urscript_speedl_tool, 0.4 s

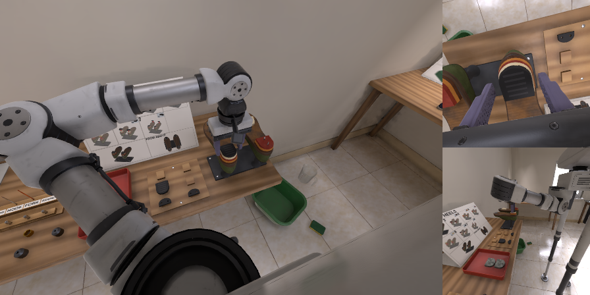R 24 416 349, -1 100 0, -94 -1 -35, 64. Base. Camera 608, 0 76 65, 100 0 0

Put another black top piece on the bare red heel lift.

speedl(in_tool([-0.006, 0.045, -0.088, 0.00, 0.00, 0.00]), a=5)
rq_move(107)
set_base([0.000, 0.000, 0.000])
